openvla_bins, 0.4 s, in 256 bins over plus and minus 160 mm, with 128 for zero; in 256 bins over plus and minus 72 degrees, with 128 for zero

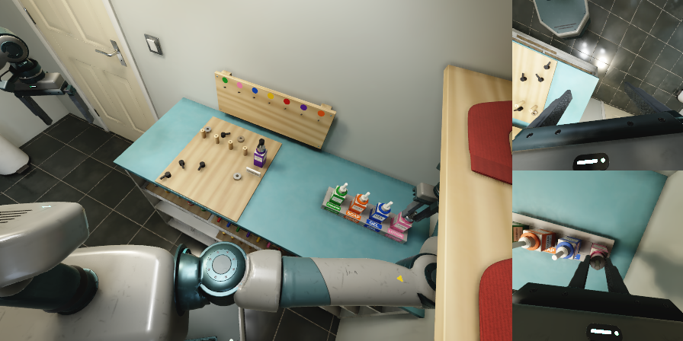R 569 166 837, -4 57 82, 94 30 -16, 35. L -658 -179 803, -4 57 82, -99 7 -9, 128. Base. Camera 894, 4 -56 -82

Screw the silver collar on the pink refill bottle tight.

128 128 128 125 176 197 58 128 128 128 128 128 128 255 128 128 128
